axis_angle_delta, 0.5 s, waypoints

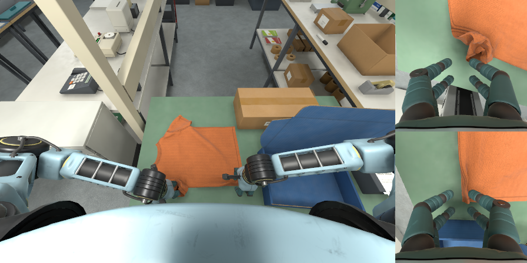R 229 -177 70, 0 0 -100, 100 0 0, 25, tips 19 -21 131, 19 20 131, -19 20 131, -19 -20 131. L 186 123 77, 0 0 -100, 36 -93 0, 29, tips 19 22 131, 19 -24 131, -19 -22 131, -19 24 131. Base. Head 0 60. Camera 119 0 695, 50 0 -87, 0 -100 0

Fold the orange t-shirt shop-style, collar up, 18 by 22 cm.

right position: 0.8 0.1 -3.4; rotation: 0.73 0.15 0.67 0.7; gripper: 1.0; thumb: 0.0 0.3 0.0; index: 0.0 -0.3 0.1; middle: 0.0 -0.2 0.0; ring: 0.0 0.2 0.0
left position: -0.4 -1.2 -4.4; rotation: 0.02 0.01 -1.00 11.2; gripper: 1.8; thumb: 0.0 -0.3 0.0; index: 0.0 0.4 0.0; middle: 0.0 0.4 0.0; ring: 0.0 -0.5 0.0
base: 0.0 0.0 0.0
head: -0.1 0.0
